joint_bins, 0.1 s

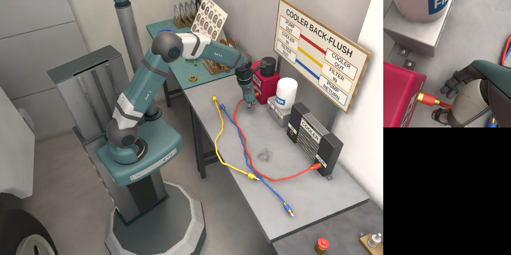R joints -84 35 91 45 123, 107 598 813, -45 49 -74, 63 -42 -66, 31, tips 15 24 124, 22 70 126, 6 71 126. Torso joints 482. Base. Camera 832 -184 1696, -60 37 -71, 60 79 -10

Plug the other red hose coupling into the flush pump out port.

129 122 134 125 118 127 128 130 128 128 127 128 128 128 128 128 128 128 128
